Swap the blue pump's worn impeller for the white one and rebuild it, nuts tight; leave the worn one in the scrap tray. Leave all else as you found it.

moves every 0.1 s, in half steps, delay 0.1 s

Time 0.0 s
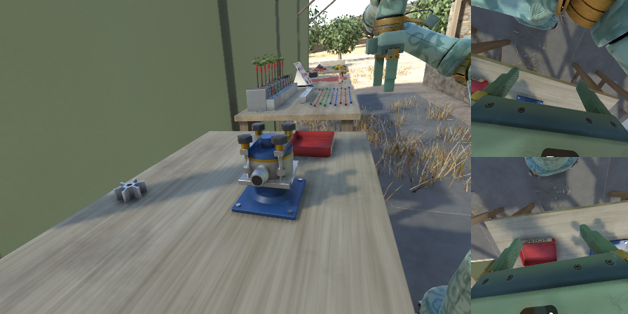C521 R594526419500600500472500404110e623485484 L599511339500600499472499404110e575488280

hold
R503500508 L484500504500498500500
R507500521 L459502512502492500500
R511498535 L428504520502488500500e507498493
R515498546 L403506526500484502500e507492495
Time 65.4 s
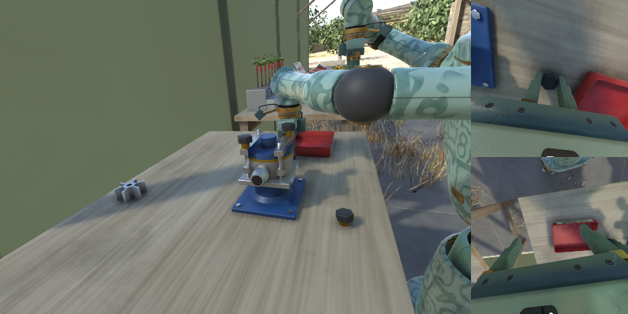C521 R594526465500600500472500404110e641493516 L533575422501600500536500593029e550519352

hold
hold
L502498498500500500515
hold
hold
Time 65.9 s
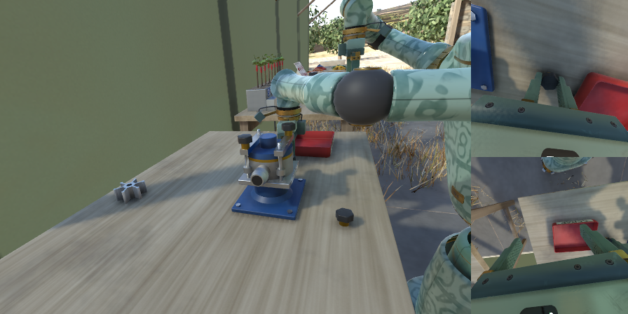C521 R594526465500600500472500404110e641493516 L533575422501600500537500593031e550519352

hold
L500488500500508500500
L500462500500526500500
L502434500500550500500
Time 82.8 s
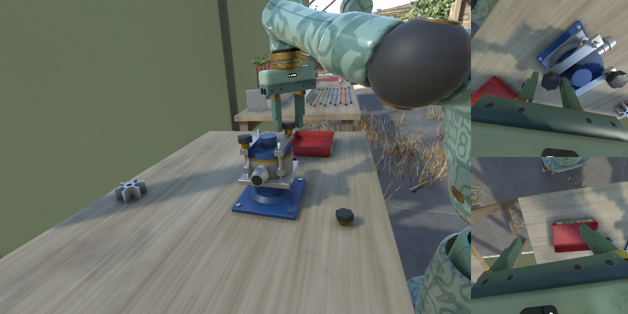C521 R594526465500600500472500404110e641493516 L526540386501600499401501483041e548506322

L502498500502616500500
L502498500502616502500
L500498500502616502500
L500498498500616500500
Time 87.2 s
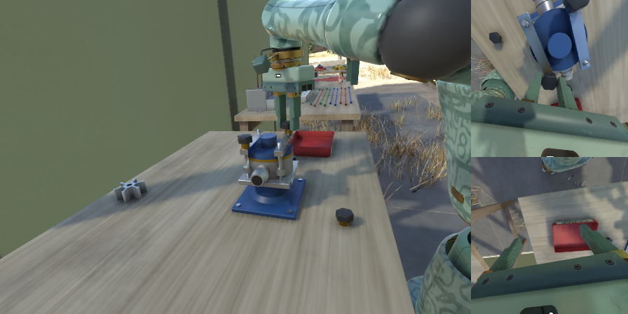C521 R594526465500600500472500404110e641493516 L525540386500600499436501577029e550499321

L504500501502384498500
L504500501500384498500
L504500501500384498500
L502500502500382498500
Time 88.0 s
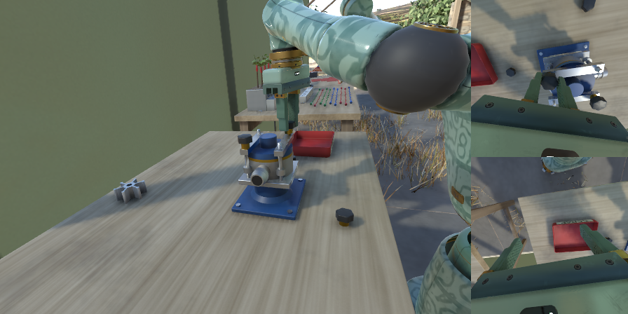C521 R594526465500600500472500404110e641493516 L525539386500600499438499422029e548508323

L502500502502570500500
L502498500500610500500
L500498498500618500500
L500498498502616500500
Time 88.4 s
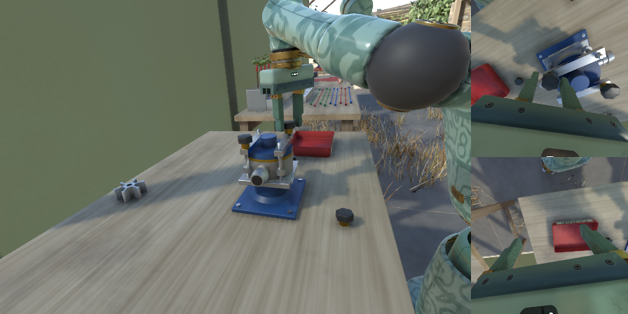C521 R594526465500600500472500404110e641493516 L526540387501600499408500461041e548507323

L502498500502616500500
L502498500502618500500
L502498500502618502500
L500498500502616502500
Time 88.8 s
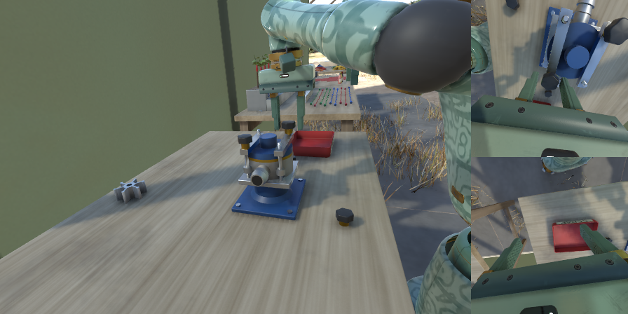C521 R594526465500600500472500404110e641493516 L526540386501600500412501548041e549502321

L500498500500616502500
L502498500500618500500
L502498500502618500500
L502498500502616500500e504490497
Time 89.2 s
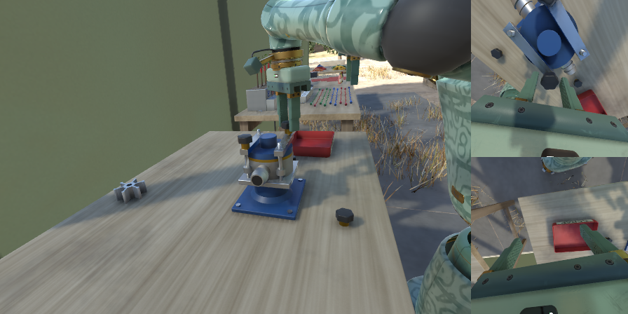C521 R594526465500600500472500404110e641493516 L526540386501600499483501598041e551498321

L502498500502616502500
L500498500500616502500
L500498498500616502500
L502498500502618500500
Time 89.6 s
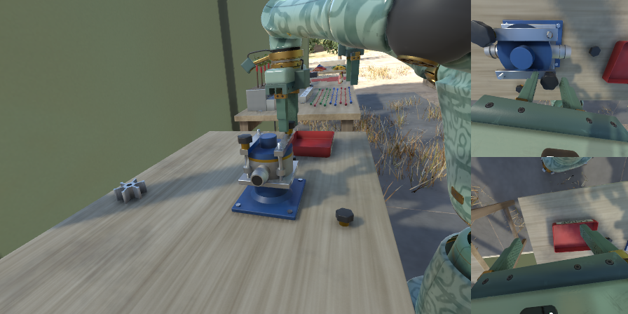C521 R594526465500600500472500404110e641493516 L525539386501600499566500575041e552495321

L502498500502616500500
L500500500500618500500
L502500500500618500500
L502498498502616500500
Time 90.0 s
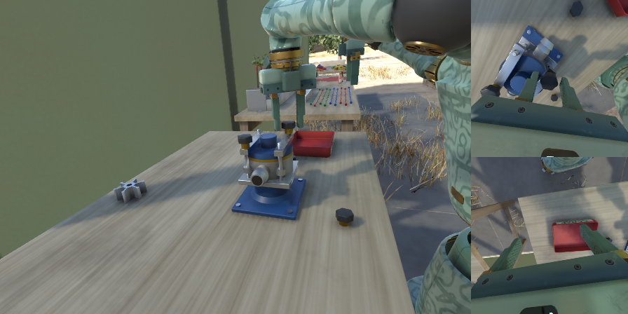C521 R594526465500600500472500404110e641493516 L525540386501600499600499495041e553492321

L500498498502616500500
L500498500502616502500
L500498500502616502500
L502498498500616500500
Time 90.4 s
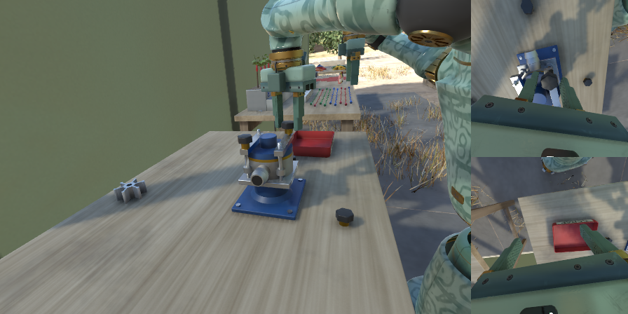C521 R594526465500600500472500404110e641493516 L525539386501600500559500419041e554490321

L502500500500600500460
L502498500500518500500
L502498500500428500500
L502498498500390500500
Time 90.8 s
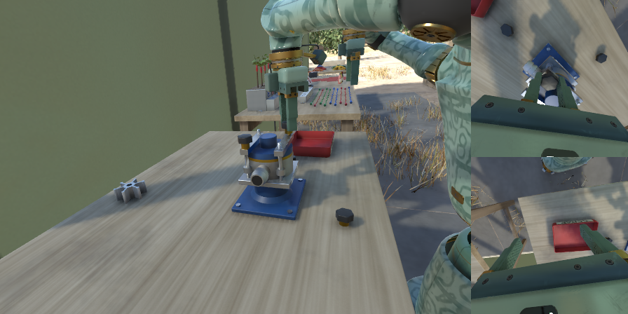C521 R594526465500600500472500404110e641493516 L525540386501600500526499403030e554489321

L502498498498384500500
L502498498498382498500
L502498498500382498500e492514501
L502498498498384498500
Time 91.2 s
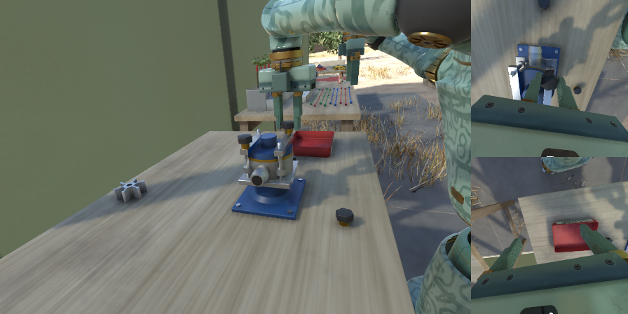C521 R594526465500600500472500404110e641493516 L525540386500600500591499459029e554491321

L502498498498382498500
L502498498498382498500
L502498498500384498500
L504498497500384498500
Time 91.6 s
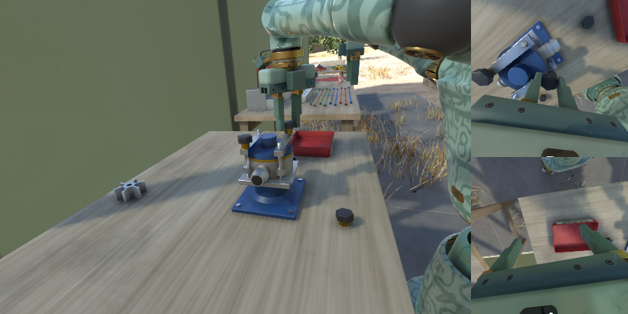C521 R594526465500600500472500404110e641493516 L525539386500600500589500546029e552493320

L504498499499382496500
L504498499499382496500
L504498499500382498500
L504498499500382498500
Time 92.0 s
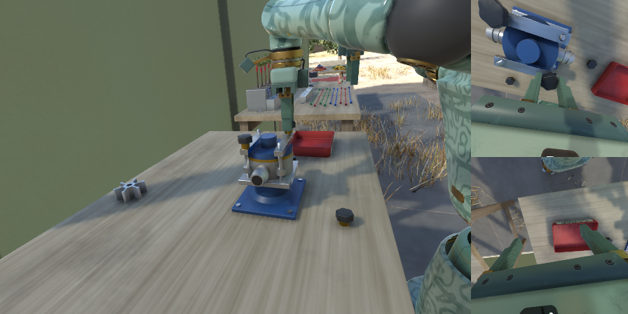C521 R594526465500600500472500404110e641493516 L525539386500600499520501598029e552496321

L504498499500384498500e492524501
L504498499500384498500
L504498499500384498500
L504498499500382498500
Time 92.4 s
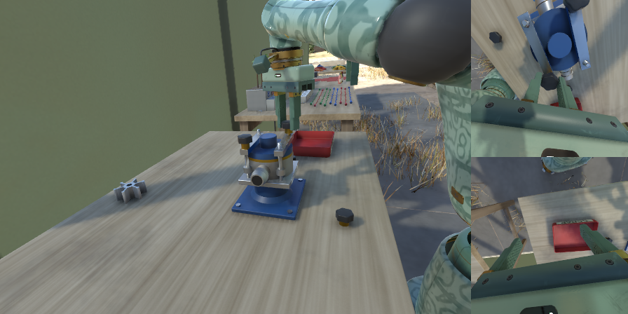C521 R594526465500600500472500404110e641493516 L525539386500600499436501577029e550500321

L504498499500382498500
L502498500500384498500
L502500502500384498500
L502498502498384500500
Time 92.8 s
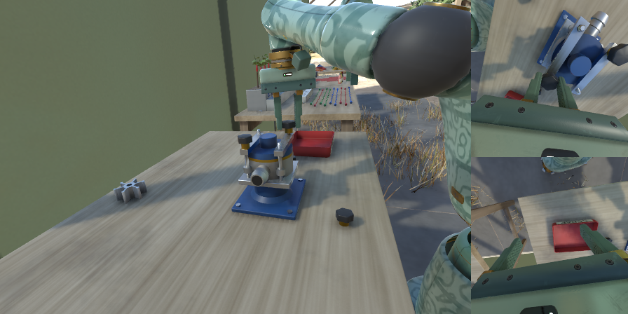C521 R594526465500600500472500404110e641493516 L525539386501600500400501498029e549504322

L502498500498384500500
L502498500500382500500
L502498500500390500500e495528507
L502494500500434500500
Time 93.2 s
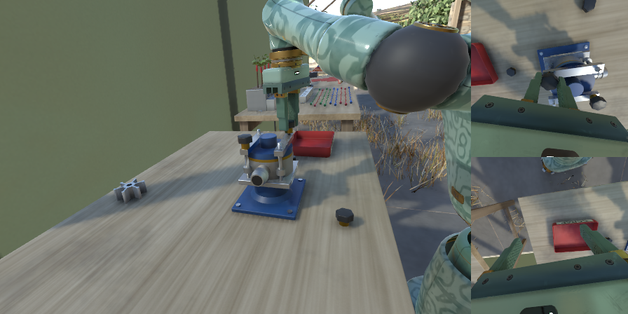C521 R594526465500600500472500404110e641493516 L525539386500600499439500421029e548508323

L502492500500478500500
L502492500
hold
hold
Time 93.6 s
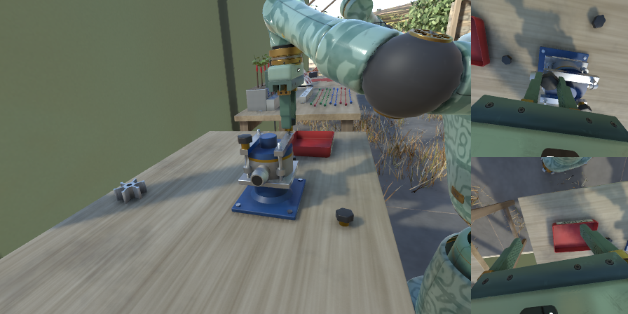C521 R594526465500600500472500404110e641493516 L526538386501600499456500410029e548509324

hold
L500476500500524500500
L502452500500552500500
L516436498500574500500
L529434494502588500500
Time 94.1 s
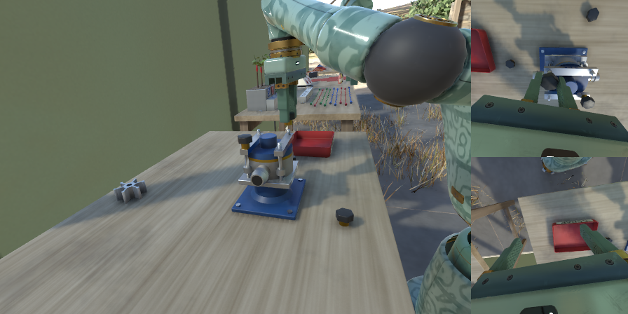C521 R594526465500600500472500404110e641493516 L525533386501600499439500421029e549504324

L545446489502596500500
L561466487500598500500
L575486485500600500500
L582502482500600500500
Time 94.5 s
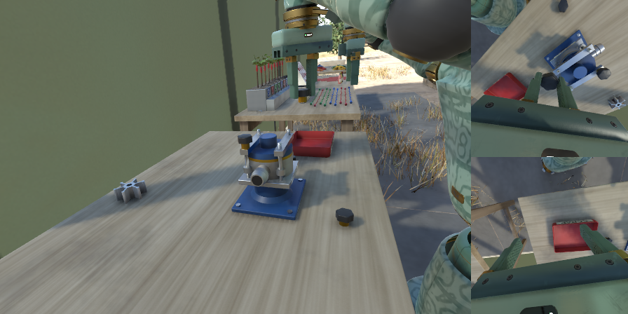C521 R594526465500600500472500404110e641493516 L535522385501600499402501480029e552494321

L576524483500596498500
L565546487502596498500
L545556489502596498500
L529558492500598500500
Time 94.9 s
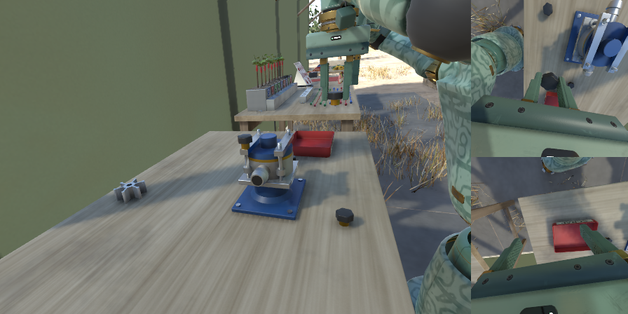C521 R594526465500600500472500404110e641493516 L551527382501600499415501552029e553496314

L520564495500598500500e492534487
L514570498502598500500e490542489
L510580499502600500500e492540489
L506588499502600500500
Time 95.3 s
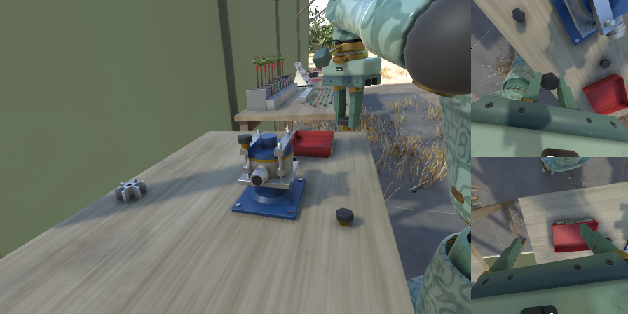C521 R594526465500600500472500404110e641493516 L556541380501600499474501597029e551503311

L504590497502600500500
L502592498502600500500
L500586500502590502500
L502574500502576502500
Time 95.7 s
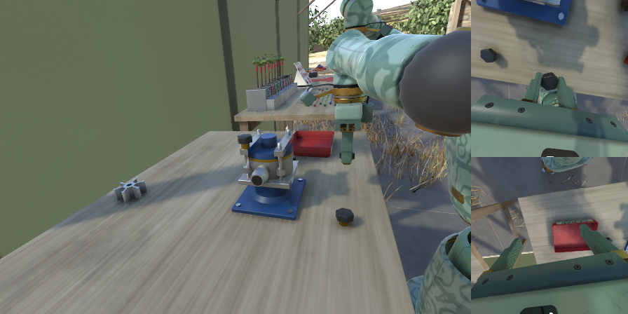C521 R594526465500600500472500404110e641493516 L557562380502600499549500587029e550512309

L502554500500548500500
L502534500500518500500
L502516500
L500504498
